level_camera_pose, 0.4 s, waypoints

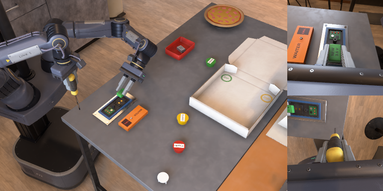R -311 848 849, 0 100 0, -50 0 -87, 29. L -140 1016 966, -54 57 -62, -75 0 66, 27. Camera 1085, -3 74 68, 100 4 0
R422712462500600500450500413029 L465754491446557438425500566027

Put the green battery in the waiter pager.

R422712462500600500450500413000 L463759488444563446425490565000
